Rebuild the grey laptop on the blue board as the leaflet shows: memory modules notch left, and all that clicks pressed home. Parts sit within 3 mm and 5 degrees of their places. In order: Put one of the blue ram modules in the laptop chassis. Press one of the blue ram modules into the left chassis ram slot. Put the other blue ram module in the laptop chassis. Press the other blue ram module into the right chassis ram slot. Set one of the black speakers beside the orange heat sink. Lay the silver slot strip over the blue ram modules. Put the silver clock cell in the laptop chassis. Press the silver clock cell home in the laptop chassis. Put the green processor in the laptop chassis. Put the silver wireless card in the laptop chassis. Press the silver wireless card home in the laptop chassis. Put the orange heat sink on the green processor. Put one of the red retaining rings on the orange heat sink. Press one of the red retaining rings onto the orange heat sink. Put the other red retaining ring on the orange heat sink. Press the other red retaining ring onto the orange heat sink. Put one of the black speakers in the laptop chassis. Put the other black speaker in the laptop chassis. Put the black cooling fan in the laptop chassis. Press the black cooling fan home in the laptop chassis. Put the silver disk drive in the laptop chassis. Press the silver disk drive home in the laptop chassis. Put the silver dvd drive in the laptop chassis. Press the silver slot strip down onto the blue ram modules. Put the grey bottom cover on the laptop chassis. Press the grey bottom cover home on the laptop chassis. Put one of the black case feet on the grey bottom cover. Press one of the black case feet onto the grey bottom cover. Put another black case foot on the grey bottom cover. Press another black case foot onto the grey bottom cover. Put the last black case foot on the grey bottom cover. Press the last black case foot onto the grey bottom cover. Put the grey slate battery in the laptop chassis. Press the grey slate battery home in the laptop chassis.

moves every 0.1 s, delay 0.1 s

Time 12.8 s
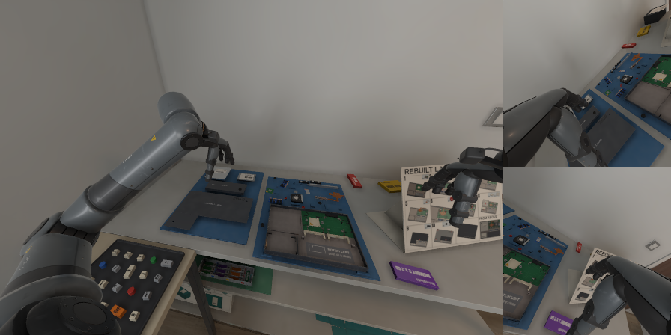C531 R605568322500600500541500591096t517487622i529606624m506607625r482607621e621556222 L469571365500600499459499409096t517513622i529394623m506393625r482393621e397578305 E525531

hold
E490501
E466504
E433507
E402510
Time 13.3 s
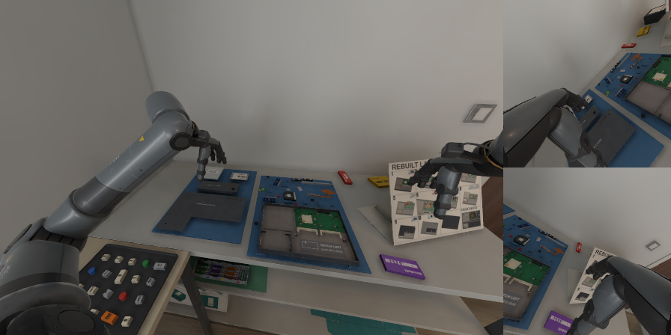C532 R597568330500600500534500594096t517487622i529606624m506607625r482607621e621555232 L458571362500600499466499406096t517513622i529394623m506393625r482393621e392577297 E520531

E382512
E379512
E393511
E423508
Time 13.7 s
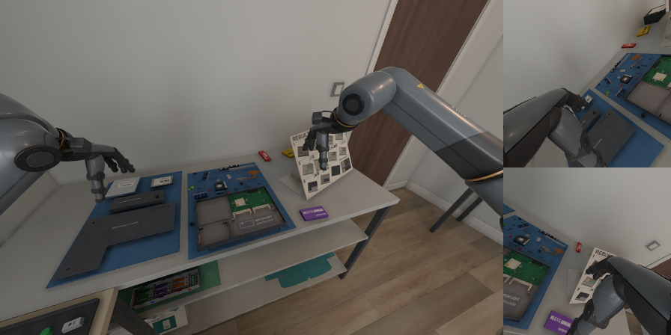C535 R536567366500600500485500599096t517487622i529606624m506607625r482607621e604554291 L398570329500600499515499401096t517513622i529394623m506393625r482393621e370576239 E492534

hold
hold
hold
hold
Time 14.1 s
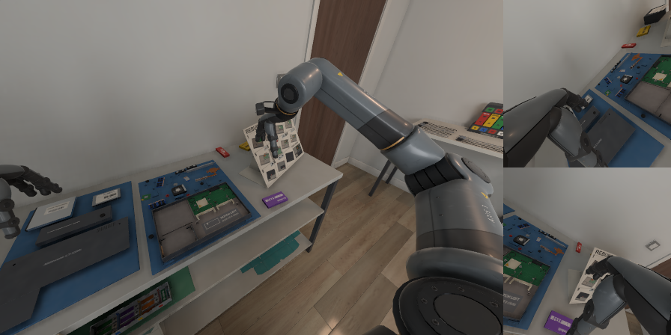C536 R507566372500600500466500594096t517487622i529606624m506607625r482607621e588554311 L379569307500600499534499406096t517513622i529394623m506393625r482393621e370576214 E480535

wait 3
R500499500 L500499500
R500494500e500494500 L500494500e500494500
R500487500e500487500 L500487500e500487500
R500481499e500481500 L500481499e500482500
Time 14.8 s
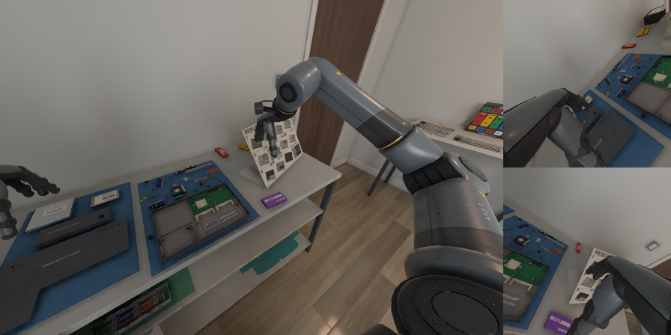C536 R507566372500600500466500594096t517487622i529606624m506607625r482607621e588554312 L379569307500600499534499406096t517513622i529394623m506393625r482393621e370576214 E480535

R500476499e499479501 L500477499e500479501
R500473500e499477501 L500473500e499476502
R500477500e499479500 L500476500e499477501
R500482500e500482500 L500482500e500482500
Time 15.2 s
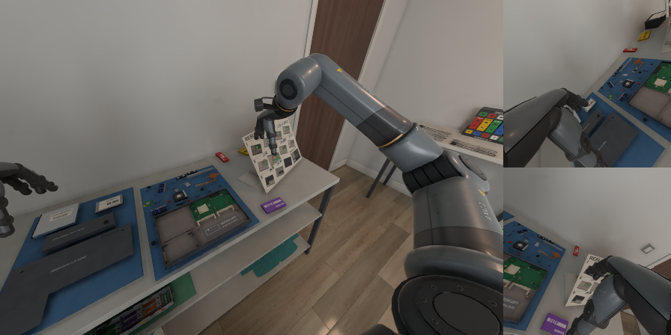C536 R506564372500600500466500594096t517487622i529606624m506607625r482607621e588554312 L379567307500600499534499406096t517513622i529394623m506393625r482393621e370576215 E480535

R500483500e501482500 L500484500e501483499
R500481500e501480500 L500481500e500480499
R500480499e500480500 L500479500e500480500
R501480500e500480500 L501480500e500480500
